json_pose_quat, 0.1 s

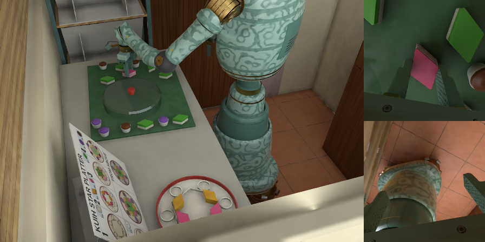R 294 -175 -8, 0 1 -100, 0 -100 -1, 110. L 505 295 35, 0 0 -100, 29 -96 0, 35. Base. Camera -528 1360 1034, 41 -61 -67, -83 -56 0
{"right": {"position": [0.294, -0.175, -0.008], "rotation": [0.006, -1.000, 0.001, -0.002], "gripper": 0.110}, "left": {"position": [0.505, 0.295, 0.035], "rotation": [0.000, -0.990, -0.144, 0.002], "gripper": 0.035}, "base": [0.000, 0.000, 0.000]}

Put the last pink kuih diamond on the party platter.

{"right": {"position": [0.294, -0.175, -0.007]}, "left": {"position": [0.505, 0.295, 0.037], "rotation": [0.002, -0.990, -0.144, -0.002], "gripper": 0.031}}
